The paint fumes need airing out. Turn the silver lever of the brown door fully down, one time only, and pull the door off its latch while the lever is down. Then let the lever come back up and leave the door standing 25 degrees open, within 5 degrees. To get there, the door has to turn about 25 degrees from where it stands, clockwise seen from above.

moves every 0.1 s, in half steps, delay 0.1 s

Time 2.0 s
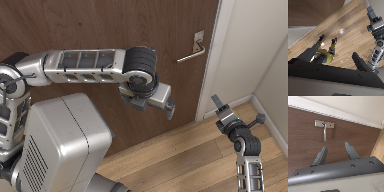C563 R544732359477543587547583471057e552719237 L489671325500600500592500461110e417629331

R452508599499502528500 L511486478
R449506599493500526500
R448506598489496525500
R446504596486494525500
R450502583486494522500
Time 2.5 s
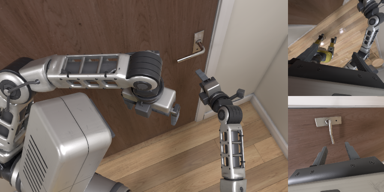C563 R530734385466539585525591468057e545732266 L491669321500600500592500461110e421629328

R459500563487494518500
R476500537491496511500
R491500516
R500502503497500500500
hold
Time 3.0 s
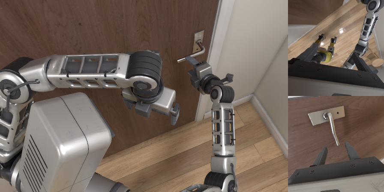C563 R523734397458542581516591461057e540731284 L491669321500600500592500461110e421629328

hold
R488514526500500500487
R476528553500500500477
R468534565
R471534562500500500474
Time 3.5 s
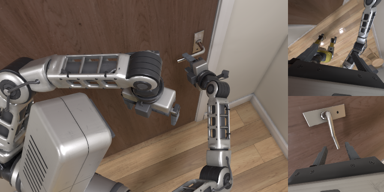C563 R518739406458543580516590460057e535731292 L491669321500600500592500461110e421629328

R478524547
R487516528
R495508512
hold
R500500500
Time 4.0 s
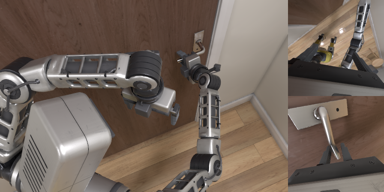C563 R515743413458542580516591461031e530731298 L491669321500600500592500461110e421629328

R500500500500500500469
hold
hold
hold
R500502500500500500500
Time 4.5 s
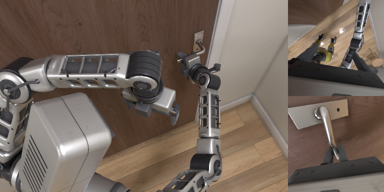C563 R515743413458543580517590461017e530731298 L491669321500600500592500461110e421629328

R502510501505502491500
R504522501508502481500
R507534504511502472500
R510544503512502465500
R515546505513502464500
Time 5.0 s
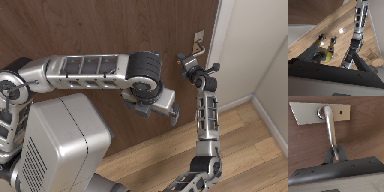C563 R515746414465543584533589468015e530732297 L491668321500600500592500461110e421629328

R518546507514502462500
R520544507514502462500
R523544510513502461500
R528542511513502461500
R529540512511502462500
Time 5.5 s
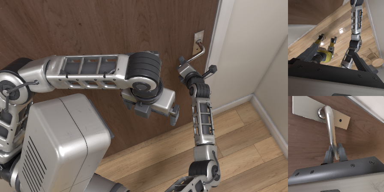C563 R519753415480539590561577481015e529735294 L491668321500600500592500461110e421629328

R528534511510502467500
R528530511508502472500
R522524508504502483500
hold
R515516505498502496500
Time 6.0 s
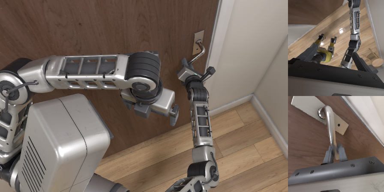C563 R522757416487534593576564487015e528737293 L490668321500600500592500461110e421629328

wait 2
R517516496498504496500
R521516484500506494500
R528516464500510494500
R533516444498512496500
R532514430496514502500
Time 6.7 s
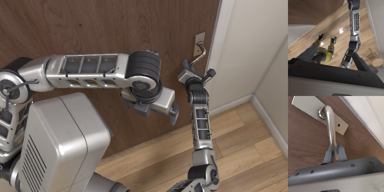C563 R523757413490534594576563485015e528739289 L490669321500600500592500461110e421629328

R525510421494514510500
R518502415490514521500
R511498407488516529500e505520420
R508496404490516533500e502516418
R505494405490516533500
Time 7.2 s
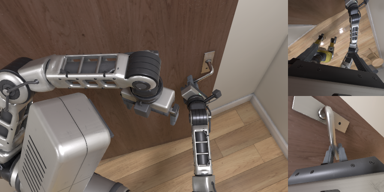C563 R526755391498537593563573472015e527749269 L490669321500600500592500461110e421630328

R501494406491516535500
R500492408494516534500
R496492412494516534500
R494490418494514537500
R493488428496512539500
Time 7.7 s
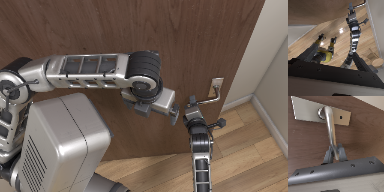C563 R525749365500541591533586461015e524752248 L491668321500600500592500461110e421630328

R492488438496512539500
R493490449497510534500
R494494461498508530500
R497500476499506520500
R499500486
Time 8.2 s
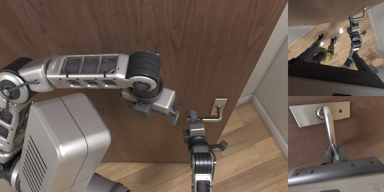C563 R523743349496542591504591458016e519751234 L491669321500600500592500461110e421630328

R500500494
hold
hold
R500500500501502508525
hold
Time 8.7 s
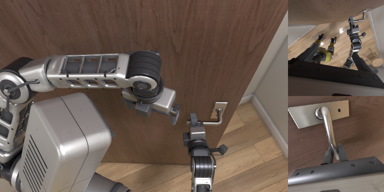C563 R523743347496542591502591458016e518751232 L491669321500600500592500461110e421630328

hold
hold
R501498496500500503519
R501488474505492504500
R502478449512484505500
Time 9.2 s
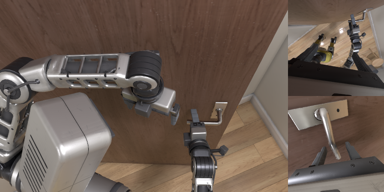C563 R523743346495541591498591458060e518751232 L491669321500600500592500461110e421629328

R507474430515478507500
R514474422516476509500e487454417
R522480429518478507500e462482446
R524486439516480506500e459498468
R515492461510486503500e478500486
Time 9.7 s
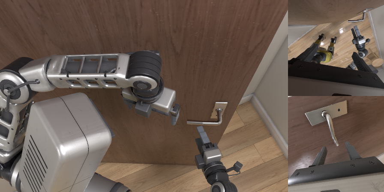C563 R527736327474528593499596471060e517740212 L491669321500600500592500461110e421630328

R506496484
hold
hold
hold
hold
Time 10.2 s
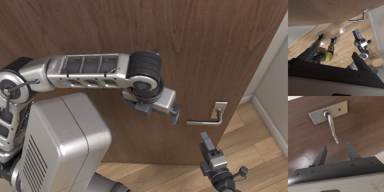C563 R529736324470525592499597474060e514740210 L491669321500600500592500461110e421629328

hold
hold
hold
hold
hold
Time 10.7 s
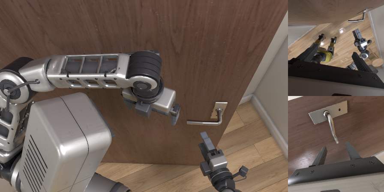C563 R529736324470525592499597474060e514740210 L491669321500600500592500461110e421629328

done
